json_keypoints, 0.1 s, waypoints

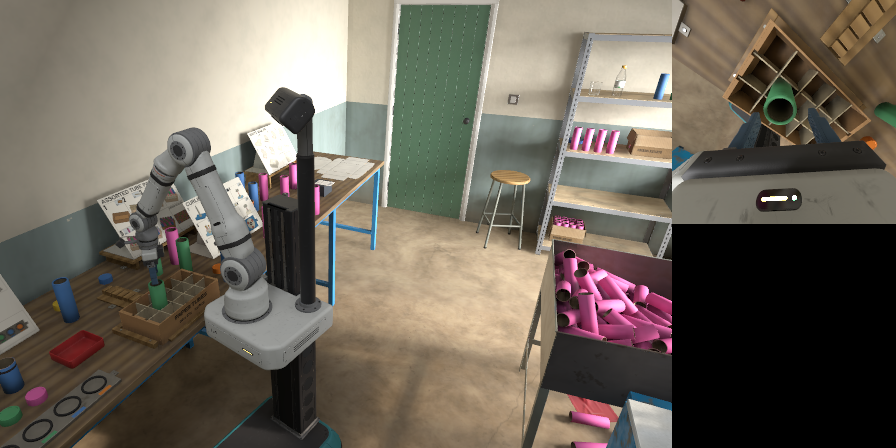R 149 -383 207, 0 0 -100, -54 -84 0, 68. Base. Camera 837 917 1057, -73 -53 -43, -59 81 1
{"arm": {"points": [149.2, -382.9, 327.1, 173.2, -346.2, 207.0, 125.3, -420.5, 207.3]}, "base": [0.0, 0.0, 0.000]}

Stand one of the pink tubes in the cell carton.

{"arm": {"points": [107.7, -430.5, 356.8, 134.5, -389.8, 236.7, 80.9, -471.2, 236.8]}, "base": [0.3, 0.0, 0.000]}
